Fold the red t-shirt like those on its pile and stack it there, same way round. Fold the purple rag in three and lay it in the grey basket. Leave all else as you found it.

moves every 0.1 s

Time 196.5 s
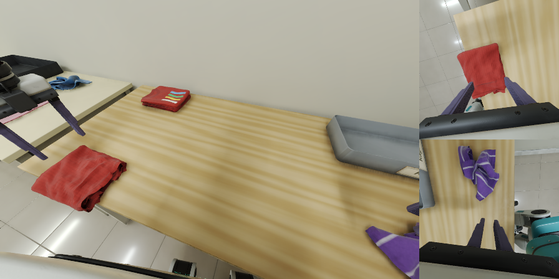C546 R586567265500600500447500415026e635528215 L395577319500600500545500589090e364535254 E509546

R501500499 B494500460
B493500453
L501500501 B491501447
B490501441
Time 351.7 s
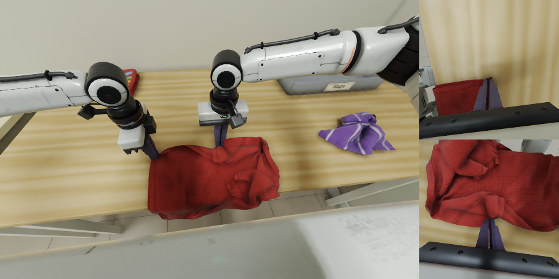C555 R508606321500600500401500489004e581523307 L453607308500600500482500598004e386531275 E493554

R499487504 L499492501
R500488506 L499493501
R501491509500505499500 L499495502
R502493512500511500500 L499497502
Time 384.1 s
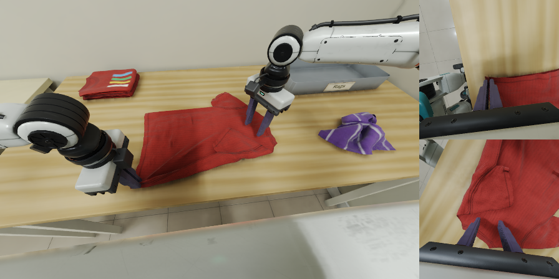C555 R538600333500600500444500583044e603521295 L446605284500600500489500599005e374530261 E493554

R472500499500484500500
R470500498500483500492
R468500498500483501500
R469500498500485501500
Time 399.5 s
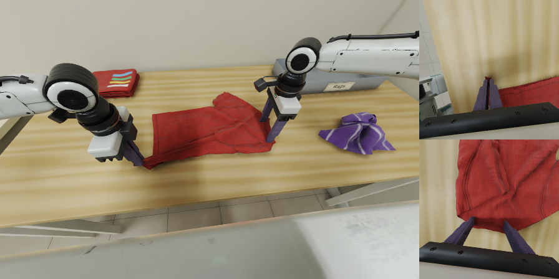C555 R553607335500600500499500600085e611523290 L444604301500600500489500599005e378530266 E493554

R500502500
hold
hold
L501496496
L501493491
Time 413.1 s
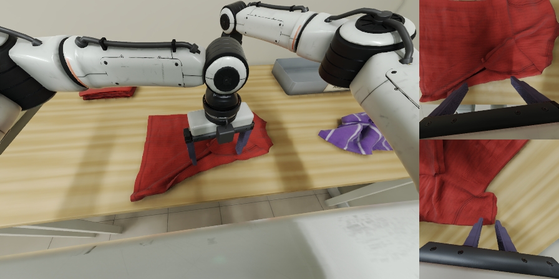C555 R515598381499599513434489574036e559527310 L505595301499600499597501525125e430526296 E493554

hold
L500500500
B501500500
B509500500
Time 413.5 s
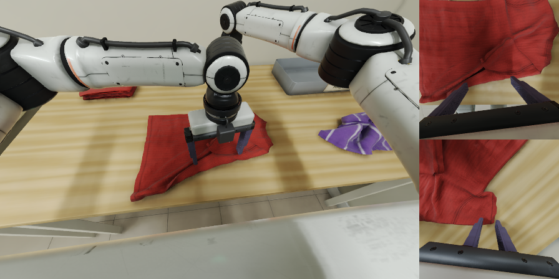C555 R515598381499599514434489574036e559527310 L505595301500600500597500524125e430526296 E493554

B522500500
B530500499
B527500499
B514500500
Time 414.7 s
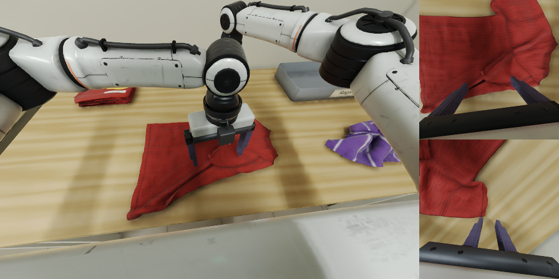C555 R515598380499599512433490574036e559527310 L505596300500600500597500526125e430526296 E493554

R499503485495496499500 L501505487
R499503485495496499500 L501505487500498500500
R499503486496497499500 L502505486
R500503486496497499500 L502504487500498500500
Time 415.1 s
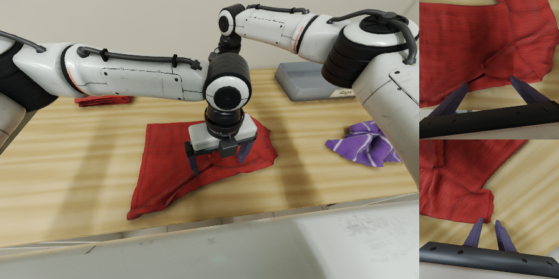C555 R515599373500600505429496570036e561527310 L506598294500600500596500528125e430527296 E493554

R500503486495497500500 L502504487500498500500
R499503487495497500500 L501504488500498500500
R499502491 L501503493
R500500497499499500500
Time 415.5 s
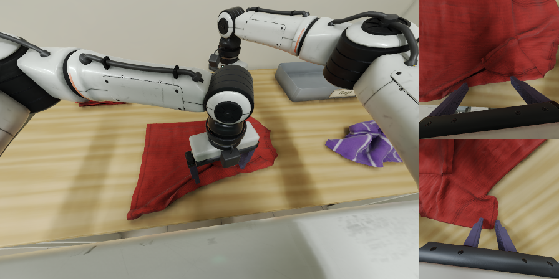C555 R515600369500600500426500568036e562528310 L506599290500600501595500530125e431528296 E493554

hold
hold
hold
hold
R499505498 L500504500
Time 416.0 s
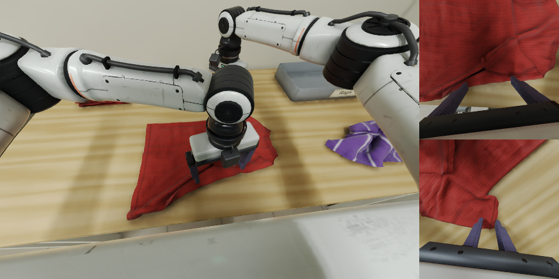C555 R515600369500600500426500568036e562528310 L506599290500600501595500530125e431528296 E493554

R499508497 L500508499
R500509498 L500510499
R500509499 L500510500
R500509498 L500509500
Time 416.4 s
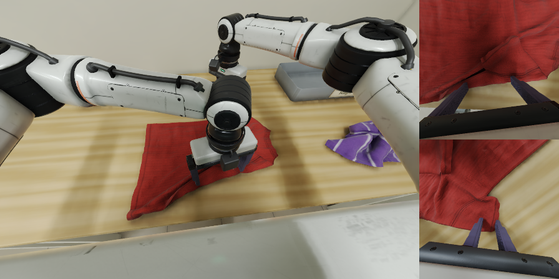C555 R514604368500600500426500568036e563530310 L506603290500600500595500530125e432530296 E493554

R500508499 L500509500
R500507500 L500509500
R500507500 L500508500
hold
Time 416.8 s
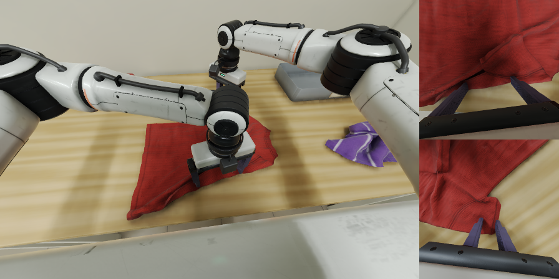C555 R515607368500600500426500568036e563532311 L506607290500600501595500530125e432532296 E493554

R500502500
R500503500500500500491 L500502500
R500502500
hold
hold
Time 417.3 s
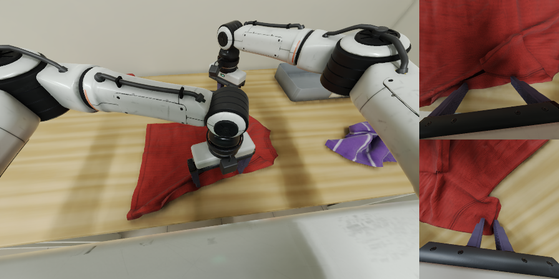C555 R515607368500600500426500568027e563532311 L506607290500600501595500530125e432532297 E493554

hold
hold
R500502500500500500494
hold
R499502500500500500492
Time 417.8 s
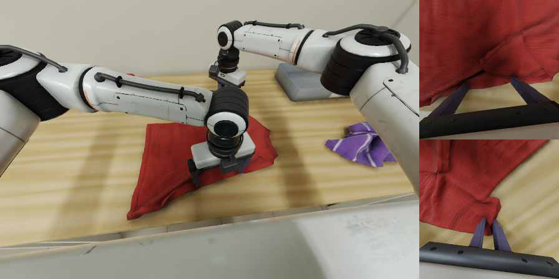C555 R515607368500600500426500568013e563532311 L506607290500600501595500530125e432532297 E493554

hold
hold
R500502500500500500493
R500502500500500500493e499496500
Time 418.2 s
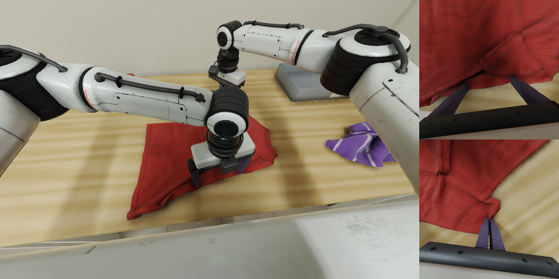C555 R515607368500600500427500568005e563531311 L506607290500600501595500530125e432532297 E493554

Re500498500
hold
R500502500
hold
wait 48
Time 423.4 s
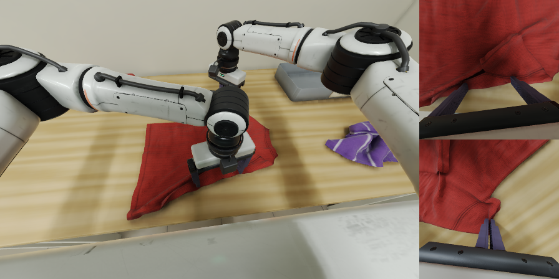C555 R515607368500600500427500568005e562531311 L506607290500600501595500530125e432532297 E493554

R501498501
R501495502
R501495503502501501500
R501497504504502501500
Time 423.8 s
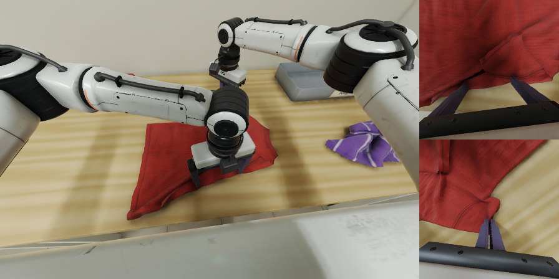C555 R515605369500600502427498568005e563530311 L506607290500600501595500530125e432532296 E493554

R503499505505503501500
R503499506505503501500
R503499507505503501500
R504499509505503501500
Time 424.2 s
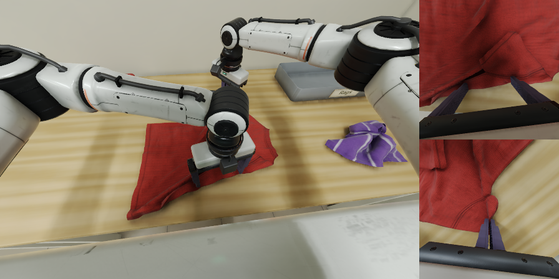C555 R516605371499599510430492571005e568529310 L506607290500600501595500530125e432532296 E493554

R505500510504503501500
R505500510505503501500
R506500511505503501500
R506500512505503501500e505497499
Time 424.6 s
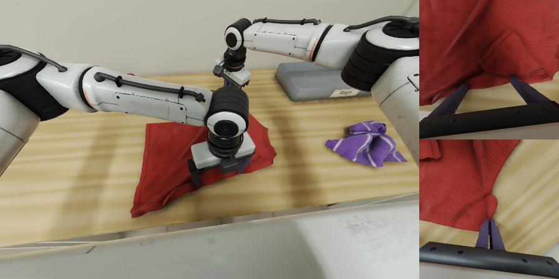C555 R519605376498598517434486574005e570529310 L506607290500600501595500530125e432532296 E493554

R507500513505503501500e505497499
R507500513505503501500e505498499
R505500509
hold
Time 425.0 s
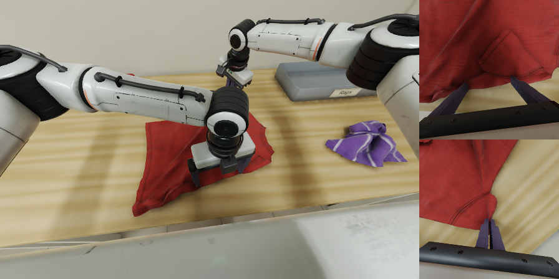C555 R521605380498597522437481575005e572528309 L506607290500600501595500530125e432532296 E493554

hold
hold
hold
L500490500
L499479500
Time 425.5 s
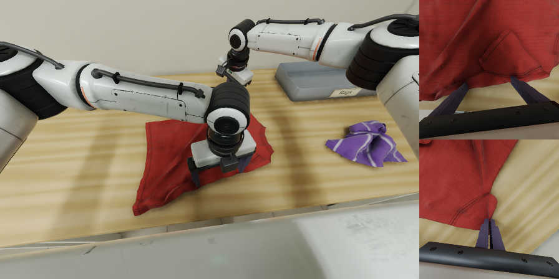C555 R521605380498597522436481575005e572528309 L506604290500600501595500530125e432531296 E493554

L499478501e497486499
L498484502499499500493e497489499
L497491502499493500500e498494499
L496497503500487500485
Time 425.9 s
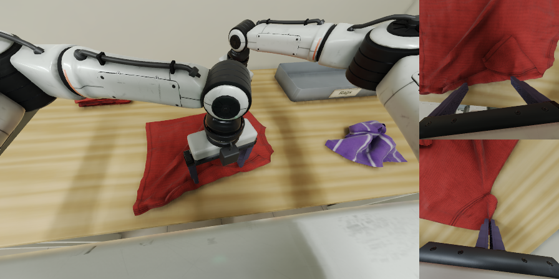C555 R521605380498597522436481575005e572528309 L505598290500600500593500537125e430527296 E493554

L494500505500485500500
L493501506500485500478
L490501507500484501500
L489500509500484501492
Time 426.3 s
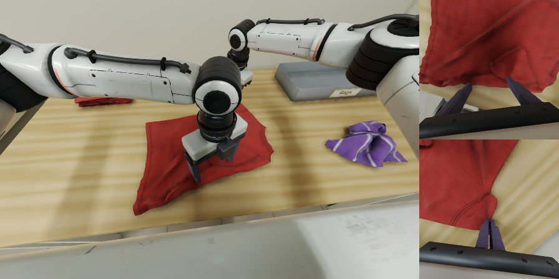C555 R521605380498597522436481575005e572528309 L502598293500600500581500558095e427527295 E493554

L487500511500485500500
L484501512500485500493
L482501513500485500500
L481500515500484500492
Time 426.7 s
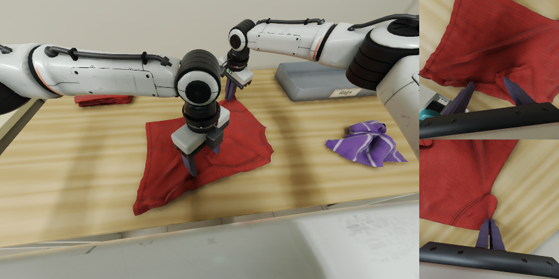C555 R521605380498597522436481575005e572528309 L495598299500600500565500576080e421527294 E493554

L479500517500484500500
L478501518500485500493e483497494
L476501519500485500500
L474500521500484500493
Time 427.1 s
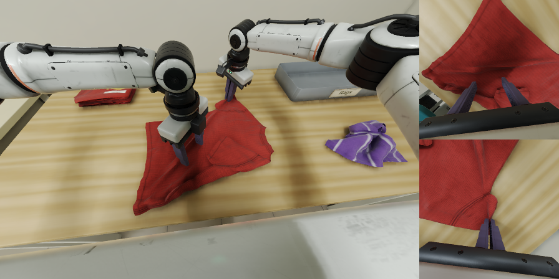C555 R521605380498597522436481575005e572528309 L484598307501600500545500589066e412527291 E493554

L472501522500484501500
L471502523500485501492
L469502525500485500500
L467501526501485500493
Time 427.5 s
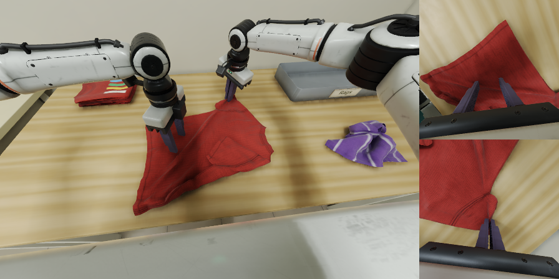C555 R521605380498597522436481575005e572528309 L471599318500600500523500597051e404528288 E493554

L466501527501484500500
L464502528500484500492
L462502530500485500500e489499493
L461502531500485501493
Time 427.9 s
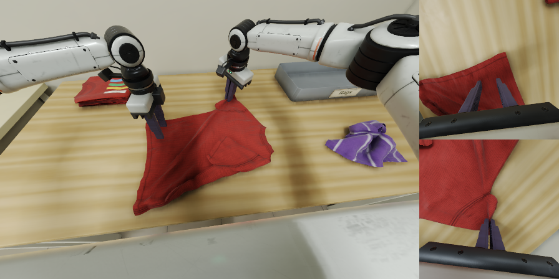C555 R521605380498597522436481575005e572528309 L455600331501600500499500600036e397529284 E493554

L460501532501484501500
L462503530501486500500
L476502519500491500500
L492500507
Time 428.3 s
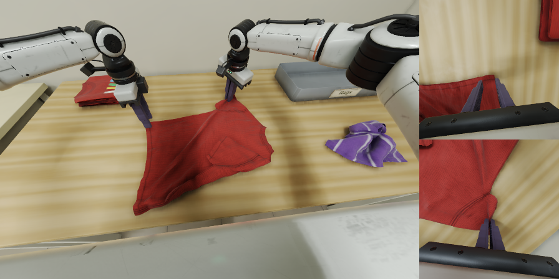C555 R521605380498597522436481575005e572528309 L442600341501600499481501598036e395530282 E493554

R500500500 L500499501501500501500
hold
hold
hold
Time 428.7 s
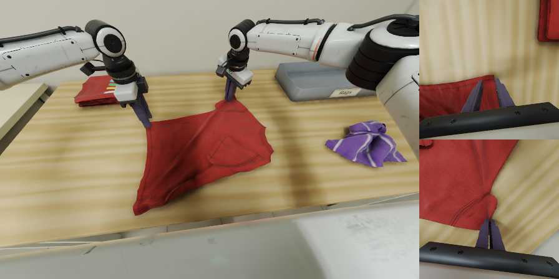C555 R521605380498597522436481575005e572528309 L442600341500600500482500598036e395530282 E493554

L501507498
L502514497
L502515497
L501511498
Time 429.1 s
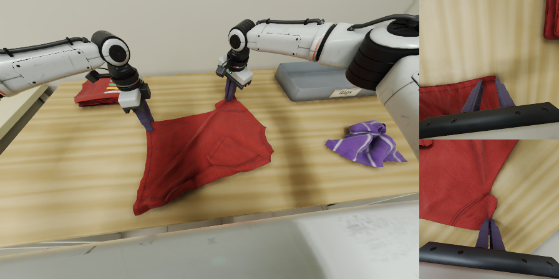C555 R521605380498597522436481575005e572528309 L443605340500600500482500598036e395532282 E493554

L500508499
L500506499
L500504500
L500503500
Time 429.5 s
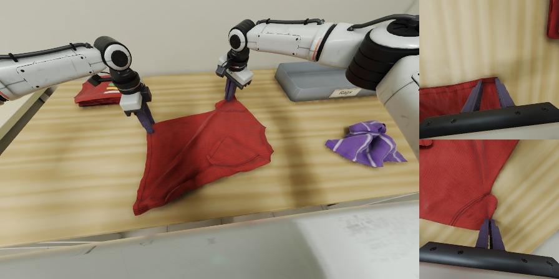C555 R521605380498597522436481575005e572528310 L443607340500600500482500598036e394533282 E493554

hold
hold
L500502500500500500495
hold
L500502500500500500495
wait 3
L500502500500500500494
hold
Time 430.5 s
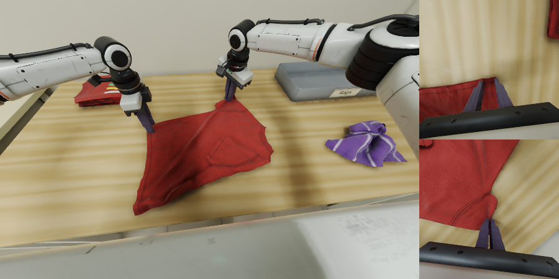C555 R521605380498597522436481575005e572528309 L443607340500600500482500598031e394533282 E493554

hold
hold
hold
hold
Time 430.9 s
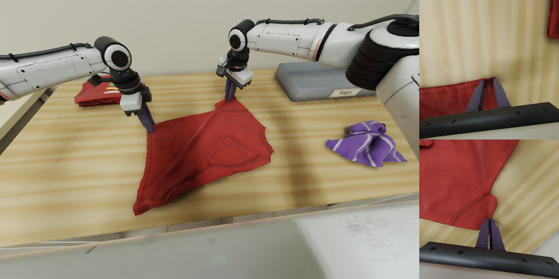C555 R521605380498597522436481575005e572528309 L443607340500600500482500598025e394533282 E493554

L500502500500500500496
hold
L500502500500500500495
hold
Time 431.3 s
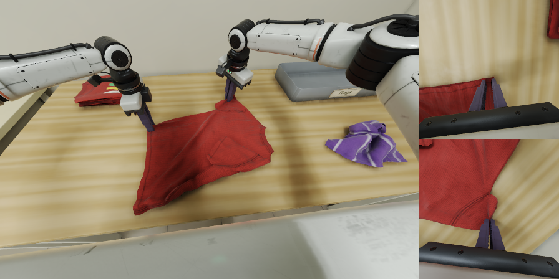C555 R521605380498597522436481575005e572528310 L443607340500600500482500598017e394533282 E493554

L500502500500500500495
hold
L500502500500500500494
L500502500500500500494
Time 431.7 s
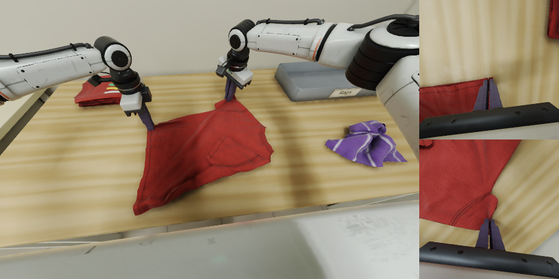C555 R521605380498597522436481575005e572528309 L443607340500600500482500598004e394533282 E493554

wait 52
R500500501 L500498501
R501500502501501500500 L499495501
R501500503 L498495502500501500500
R502500503501501501500 L498498502500502500500
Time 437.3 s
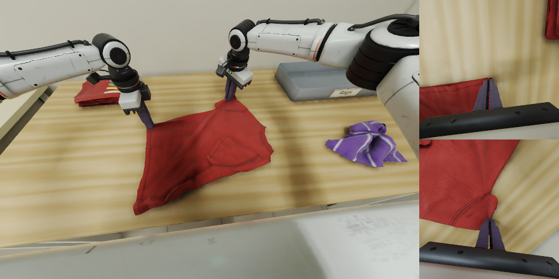C555 R521605381498597523437481575005e572528309 L442606340500600500482500598004e394532282 E493554

R501500502 L497500503
R502501502501501500500 L497500504500501500500e501495500
R501500502 L496499505500501500500e502495501
R502500502501500500500 L495499506500501500500e502501502
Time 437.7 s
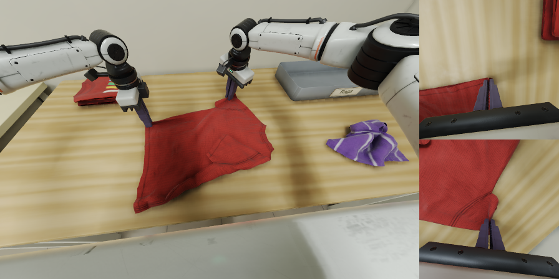C555 R522604382497597524438479576005e572528309 L441604342500600500484500599004e395530282 E493554

R501499503 L495500506500502500500e501502501
R502501502501501500500 L494501507e503500503
R501501502 L494501508500501500500
R501500502 L493500509500501500500
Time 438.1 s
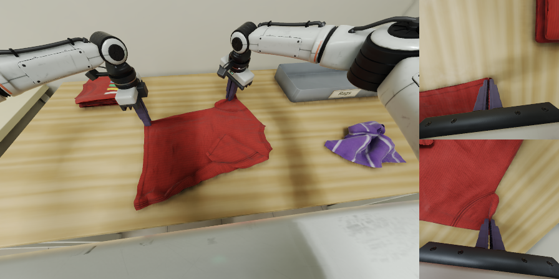C555 R522606383497597526439478576005e573529309 L439607345500600500486500599004e396533283 E493554

R501501502501500501500 L492500510500501500500
R502500503 L492499511500502500500
R502500502501501500500 L492500511
R502500502 L492500511
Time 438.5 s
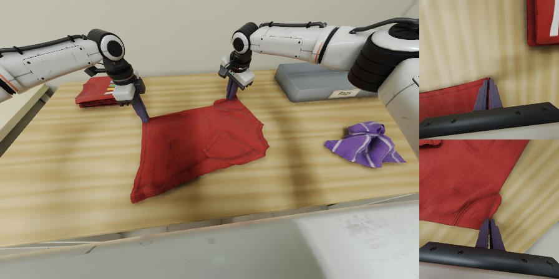C555 R523606384497596527439477576005e573529309 L435607349501600500488500599004e398533285 E493554

L494500507
L498500502
L500500500501501501500
hold
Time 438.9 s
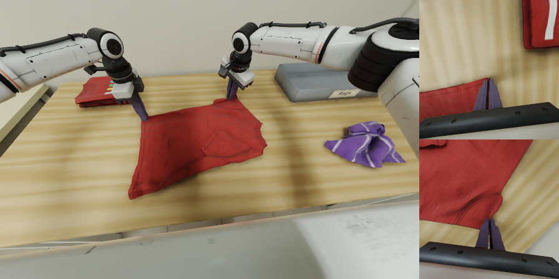C555 R523606384497596527439477576005e573529309 L434607351500600500489500599004e399534285 E493554

L499500500500500500500
hold
R500499500
R500493498499503500500 L500499499
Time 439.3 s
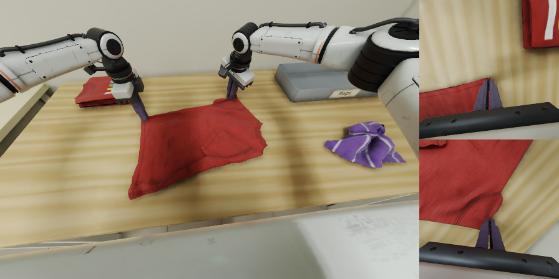C555 R523606384497596527439477576005e573529309 L434607351500600500489500599004e398534285 E493554

R501485495497506501500 L500496499
R501481492496507501500 L501494500
R501481491496507501500 L501495499
R500482490496507501500 L501495499
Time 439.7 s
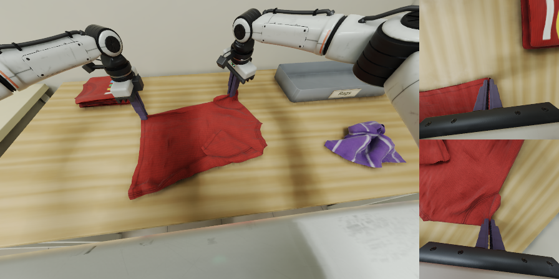C555 R523598381498597522447480583005e573525309 L434605351500600500489500599004e398533285 E493554

R501484489496507501500 L500495498
R501486489496507501500 L501495498
R501488488496508501500 L501496498
R501489487496508500500 L501496497
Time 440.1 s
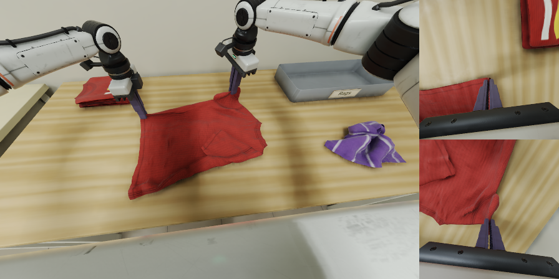C555 R524592376498599517458484589005e575522308 L435603350500600500489500599004e398532284 E493554

R501489485495508500500 L500496496
R501490483495508500500e502491498 L500495495
R502491482496508500500e505490497 L501495494
R502492481496508500500e507493497 L502495493
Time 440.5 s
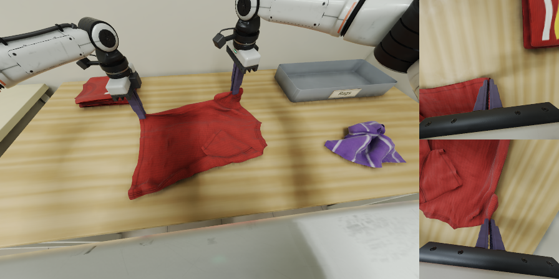C555 R524588369500599511469490595005e576518307 L435600348500600500489500599004e396531283 E493554

R502493480496508500500e508494497 L502496492
R501493479495508500500e508495496 L501496492
R502494479495508500500e508495496 L501497491
R502496479495508500500 L501498491
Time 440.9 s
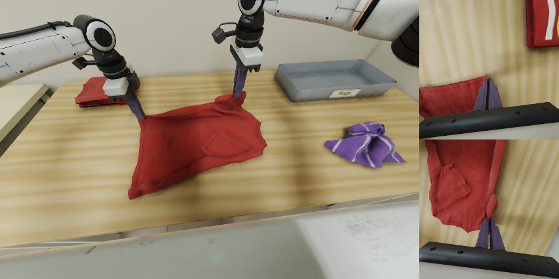C555 R525585359500600504481496598005e580516306 L435599344500600500489500599004e394530282 E493554

R502497480496508500500 L501498492
R501500480497508501500 L501499492
R501502480499508501500 L501501492
R502504480499508500500 L501502493
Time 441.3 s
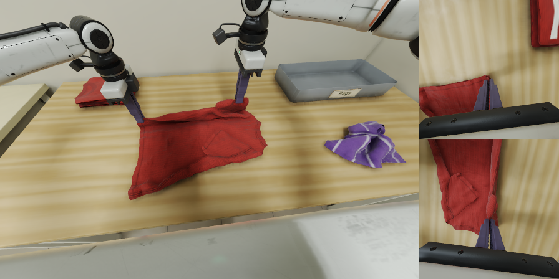C555 R526585351500600501493499600005e585515304 L436599341500600500489500599004e391530280 E493554

R502506480499508500500 L501502492
R502509480500508500500 L501503492
R501510479500508500500e510498495 L501504492
R501511480499508500500 L500504493
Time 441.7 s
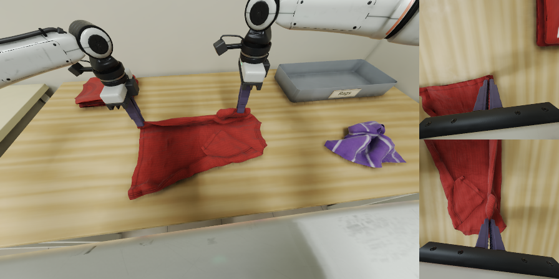C555 R526588342500600501506499600005e590515302 L436600337500600500489500599004e389530278 E493554

R501511481499508500500 L500504493
R502512482499508500500 L501504493
R502512483500508500500 L501505494
R502513484500508500500 L500505495
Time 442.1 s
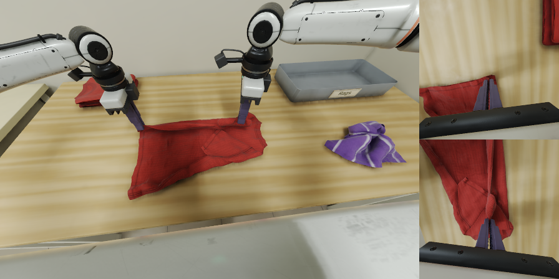C555 R527593334500600501518499598005e594516300 L437602334500600500489500599004e388531277 E493554

R502513485499508500500 L500504495
R502514486499508500500 L500505495
R502515487500507500500 L501506496
R501516488500507500500e503502499 L501506496
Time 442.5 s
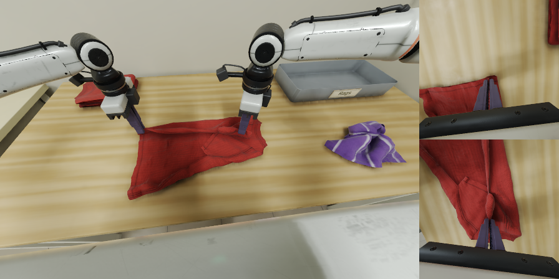C555 R528599327500600500530500595005e596518299 L437604332500600500489500599004e387532276 E493554

R501516489500507500500 L501506496
R500511493500505500500 L500504498
R501505497
hold
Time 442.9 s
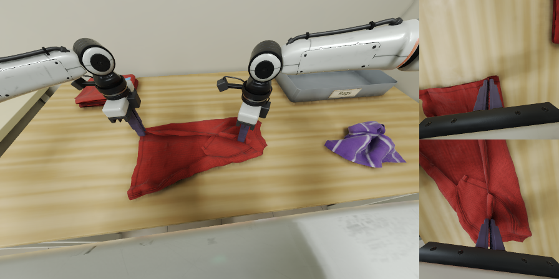C555 R528604324500600500537500593005e597519299 L437606331500600500489500599004e386533276 E493554

hold
R499501499500500500519 L500501499500500500520
R499502499
hold
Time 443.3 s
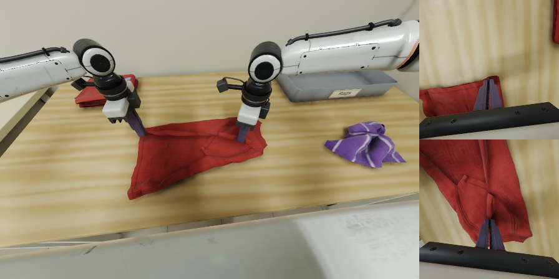C555 R528605324500600500537500593005e597519300 L437606331500600500489500599013e386533276 E493554

R500501499 L500501499
R498501494 L501501493e498496498
R496501489 L501501488
R495501488 L501500486
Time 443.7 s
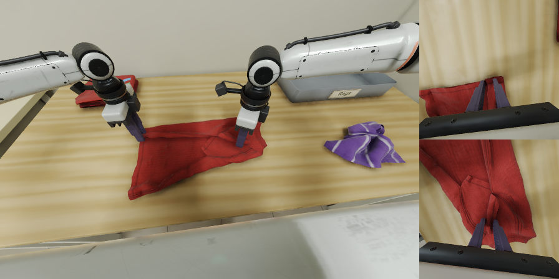C555 R527606321500600500537500593024e596520300 L437607328500600500489500599024e385533274 E493554

R495501489 L502501487
R496500491 L502500490
R497499493 L501500492
R498500495 L501500494
